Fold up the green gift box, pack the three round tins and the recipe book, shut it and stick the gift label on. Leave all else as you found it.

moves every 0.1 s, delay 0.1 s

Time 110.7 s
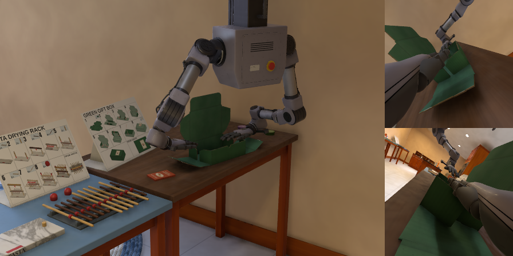C517 R561732911465585460429448452030t555604575i530643597m505654602r480645597l456621586e627675879 L490721842523593527441536428027t556396574i530357597m505350606r480355597l456378585e481640750

Rl501498503 L461502459490496508500
Rl501497503 L463508460491497507500
L465515464492498506500
Rt500500499 L472525473495499504500
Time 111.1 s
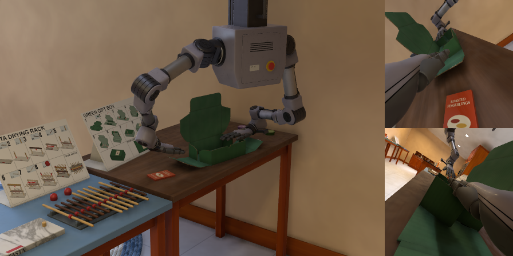C517 R560732911465585460429448452030t555604575i530643597m505654602r480645597l456621586e627675879 L474723825512598515441519421027t556396574i530357597m505350606r480355597l456378585e458616753

L481534480497500503500
L493536491
Rt499501500 L502531502
Rt500500501l501499503 L508519513500503500500
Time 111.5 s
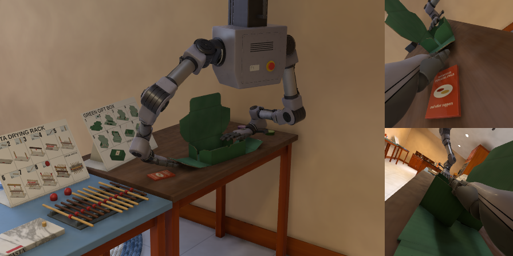C517 R560733911466585460429448452030t555604573i530643597m505654602r480645597l456621585e627675879 L468736818509599512441515421027t556396574i530357597m505350606r480355597l456378585e467626750

Rt499500501 L513509520500506499500
Rt500499501l501497504 L517503528501508499500
Rl501497503 L521501532502509498500m500497495
Rl501497503 L522500531502508498500m500496495
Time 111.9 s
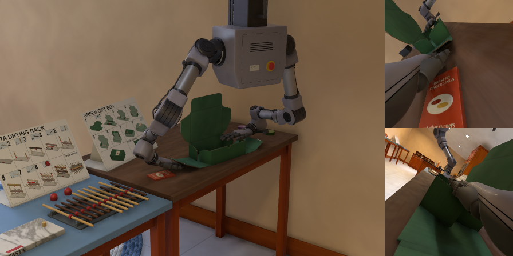C517 R560732911465585460429448452030t555604574i530643597m505654602r480645597l456623585e627675879 L474740828511599512435517426028t556396574i530357597m505350606r480355597l456378585e479641753

Rt499500500l501497503 L522498528502506498500m500497495
Rt499500500l501497504 L520493523503504498500m500501500
L519488521503502497500m500501500
Rl501497504 L518483519503501496500m500501500
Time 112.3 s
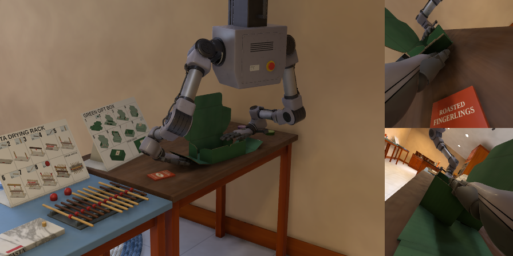C517 R560732911466585460429448452030t554604574i530643597m505654602r480645597l456622585e627675879 L483738839515598515429521433027t556396574i530357597m505351607r480355598l456378585e489652758

L519480518503500496500m500495493
Rt498501501 L521482519503500496500
L522484519504500496500
Rt497501500 L518480516505500496500
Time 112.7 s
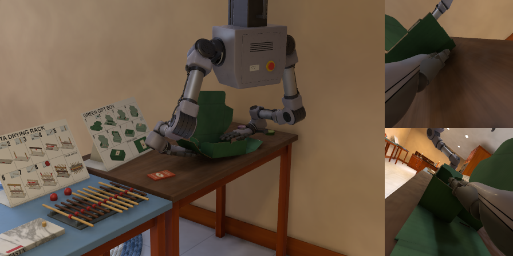C517 R560732912464584460430448452030t554604575i530643597m505654602r480645597l456623584e627675879 L491731847521596519430528434027t556396574i530357598m505350607r480356598l456378585e494655759

Rl501495506 L512475510504500496500
Rt499500499 L509471507504500496500m500496494
L511474510504500495500m500495493
Rl501497503 L517484516504500495500m500495493
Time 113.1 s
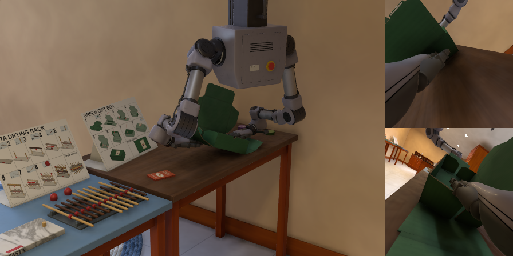C517 R560733911466585459429448453029t551605574i530643597m505654602r480645597l456619589e627675879 L497721852525594525432535436027t556396574i530357597m505350607r480355597l456378585e494654758

R500501500500500499500l500501499 L523495522504500496500m500495492
Rl499503497 L525507523503500497500m500495492
Rt500500501l500502498 L523516521501500498500m500498496
Rl499503496 L523522520500500499500m500502501
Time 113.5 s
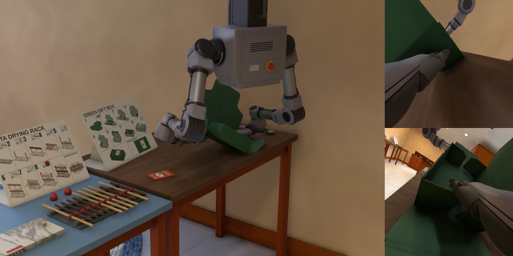C517 R560733911466585459428449453029t552605574i530643597m505654602r480645597l456620588e626675880 L505719861532590531435544438030t556396574i530357597m505344599r480355597l456378585e503660763

L524523520m500503501
Rt501500500m500500499 L523520521499500501500m500502500
Rt503499500 L520516521500500500500m500498494
Rm500499501 L517513519m500498495
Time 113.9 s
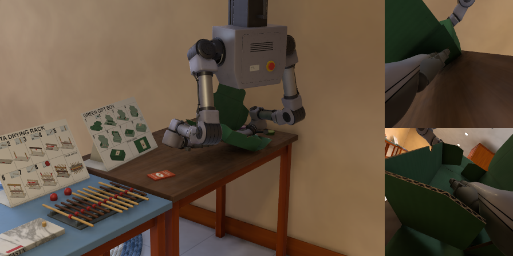C517 R561734911467585459428449453030t552605575i530643597m505655600r480645597l456622585e626675879 L514727869533589532436546439028t556396574i530357597m505349603r480355597l456378585e520668776

Rt503499500r500499501 L513510514500500499500m500497494
L508506508m500497496
Rm500497503 L502502502500500500500
Rm500497504r500498502
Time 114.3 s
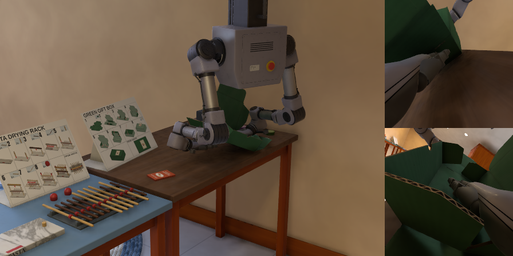C517 R560733911466585459428449453031t556604575i530643597m505655600r480646596l456622585e626675879 L519731874534588532437547439029t556396574i530357597m505347599r480355597l456378585e527671784

Rm500497504 Lm500497498
R498502498m500497504r500498502 L499500500
R493502494 L495500497m500498499
R487502490r500498502 L491500494
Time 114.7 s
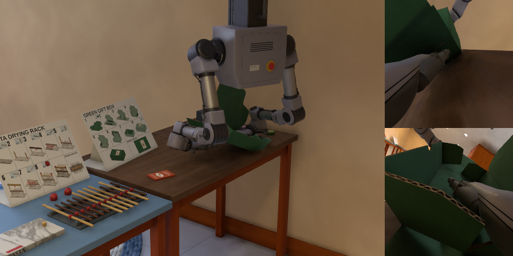C517 R560733911466585459428448453031t556604575i530643597m505654601r480645597l456622585e626675879 L519731874534588532436547439029t556396574i530357597m505346600r480355597l456378585e527671784

R482502486m500497504r500498502 L487499490m500498499
R480501484r500498502 L485499489m500499500
R481502484m500497503r500498503 L484499489m500498499
R483502486m500495505r500499502 L484500488
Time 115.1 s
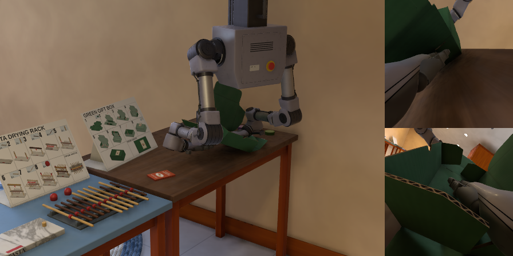C517 R553733906466584459428448453030t556604575i530643597m505654602r480644598l456622585e621676875 L513731870534588532436547439028t556396574i530357597m505348603r480355597l456378585e521670780

R488502490r500498502 L483500486m500496496
R493502494501500498500m500497503r500499501 L483500484m500495495
R496503497502500497500m500498502 L481500481499501501500m500496495
R498504498503500496500 L480501479498502502500m500499498
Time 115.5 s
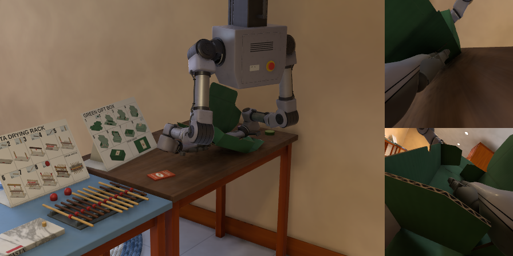C517 R549734903467585460428450453030t556604575i530643597m505652603r480643599l456622585e617677871 L506731864534589532436546439029t556396574i530357597m505347603r480355597l456378585e511667774

R499505499505499495500m500499501r500501499 L479502478498501503500m500501500
R499505499505499494500 L479503479497500504500m500495494
R499504498505500494500m500501499 L479504479497500504500m500499498
R499504498505500494500m500502498r500501499 L478504481497501504500m500497496
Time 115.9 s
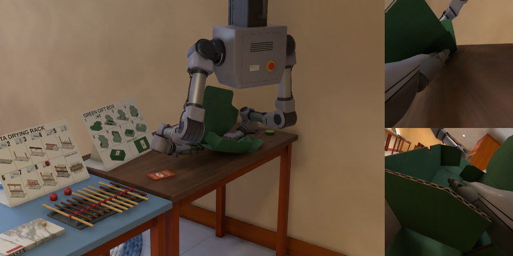C517 R549735903473590466424458449029t556604575i530643597m505652604r480644598l456622585e614677867 L498732855530591528433541438028t556396574i530357597m505348604r480355597l456378585e501662767

R499504499505500495500 L479505480496500504500m500498497
R499504500504500495500 L479506480496500504500m500500499
R500504500504500494500 L480506480495499505500
R499504500505500494500 L480505480495499505500
